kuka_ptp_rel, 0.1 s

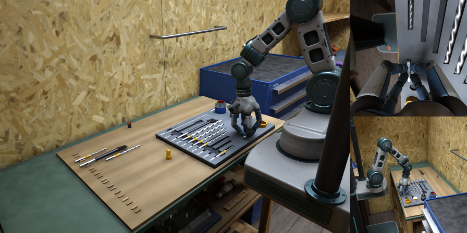R joints 84 -97 16 132 -3 43 60, 311 -98 53, -19 -1 -98, 70 -71 -13, 15, tips 0 -15 156, 17 0 157, 0 19 157, -14 0 156. Torso joints 579. Base. Camera -178 757 567, 67 -62 -42, -69 -73 -3

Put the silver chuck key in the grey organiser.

GRIP(0.3)
SET_thumb({thumb_x -0.5, thumb_y -4.3, thumb_z 3.1})
SET_index({index_x 8.0, index_y -0.5, index_z 7.4})
SET_middle({middle_x -0.5, middle_y 7.2, middle_z 6.2})
SET_ring({ring_x -5.0, ring_y -1.0, ring_z 4.0})
